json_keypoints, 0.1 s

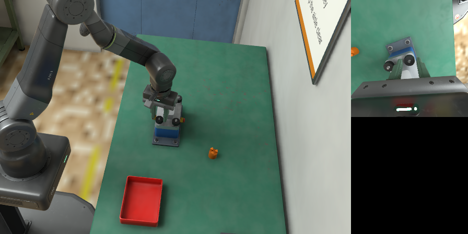R 471 234 111, 0 0 -100, -98 19 0, 34. Base. Camera 591 -696 1175, -4 66 -75, 99 14 6
{"arm": {"points": [470.9, 234.6, 231.2, 497.9, 229.2, 111.3, 444.7, 239.6, 111.1]}, "base": [0.0, 0.0, 0.000]}

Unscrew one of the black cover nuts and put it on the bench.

{"arm": {"points": [471.4, 234.1, 226.2, 493.5, 217.8, 106.2, 449.4, 249.3, 106.1]}}
